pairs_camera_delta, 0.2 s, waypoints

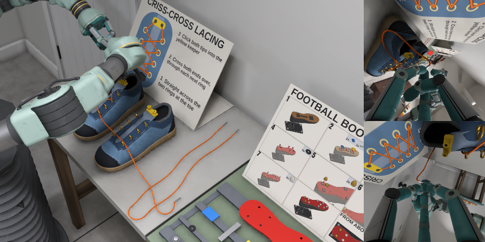R -199 -214 1351, -26 -18 95, -96 18 -23, 13, tips 0 -18 146, 12 7 147, -11 6 146. L -212 -228 1392, 65 76 -7, 76 -63 18, 9, tips 0 -28 100, 4 -1 145, -4 -1 145. Base. Camera 1000, 0 -72 -70

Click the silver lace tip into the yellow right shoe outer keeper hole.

R: position x=+1 y=+0 z=+0 rotation rx=+0.7 ry=-0.3 rz=+0.6 grip=+1 thumb thumb_x=+0 thumb_y=+0 thumb_z=+0 index index_x=+0 index_y=+0 index_z=+0 middle middle_x=+0 middle_y=+0 middle_z=+0 | L: position x=-7 y=-1 z=-4 rotation rx=+13.7 ry=+8.9 rz=+9.3 grip=+6 thumb thumb_x=+0 thumb_y=+0 thumb_z=+0 index index_x=-13 index_y=+0 index_z=-7 middle middle_x=+13 middle_y=+2 middle_z=-8 | base forward=+0 left=+1 turn_left=+0.0
